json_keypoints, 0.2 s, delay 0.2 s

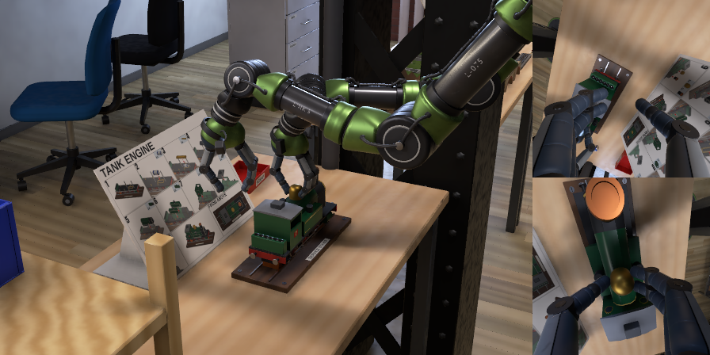R 612 40 1005, -15 1 -99, -99 9 15, 27, tips 0 -23 145, 12 20 146, -12 22 146. L 669 221 1083, -13 -6 -99, 92 37 -14, 38, tips 0 29 146, 12 -27 146, -12 -27 146. Base. Camera -81 1423 1756, 44 -79 -42, -88 -48 -2
{"right": {"points": [629.6, 38.3, 1123.7, 635.4, 37.7, 1001.5, 588.8, 41.8, 1008.4], "thumb": [0.0, -23.3, 144.9], "index": [11.5, 20.5, 146.1], "middle": [-11.5, 21.7, 146.1]}, "left": {"points": [684.7, 228.1, 1202.0, 696.0, 232.0, 1079.1, 642.9, 210.3, 1087.3], "thumb": [0.0, 28.5, 145.6], "index": [11.5, -26.5, 146.4], "middle": [-11.5, -26.5, 146.4]}, "base": [0.0, 0.0, 0.000]}

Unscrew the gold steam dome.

{"right": {"points": [618.7, 24.0, 1123.4, 623.9, 12.5, 1000.5, 597.9, 65.1, 1008.7], "thumb": [0.0, -28.9, 144.9], "index": [11.5, 27.1, 146.1], "middle": [-11.5, 28.4, 146.2]}, "left": {"points": [684.9, 228.0, 1202.1, 696.2, 231.9, 1079.2, 643.0, 210.1, 1087.3], "thumb": [0.0, 28.6, 145.0], "index": [11.5, -26.9, 146.5], "middle": [-11.5, -26.9, 146.5]}}
